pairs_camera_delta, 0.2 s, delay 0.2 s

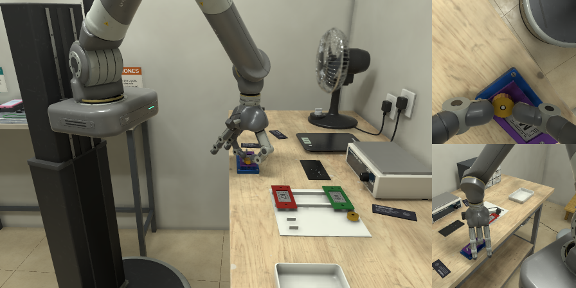R 98 47 1000, 1 93 38, -72 -26 64, 18, tips 0 -22 158, 30 114 166, 0 19 160, -30 111 167. Camera 459, -1 -93 -38

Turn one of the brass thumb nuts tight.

position x=+1 y=+1 z=+0 rotation rx=+0.3 ry=+46.2 rz=+18.7 grip=-15 thumb thumb_x=+0 thumb_y=+2 thumb_z=-1 middle middle_x=+0 middle_y=-3 middle_z=-1 ring ring_x=+0 ring_y=-1 ring_z=+0
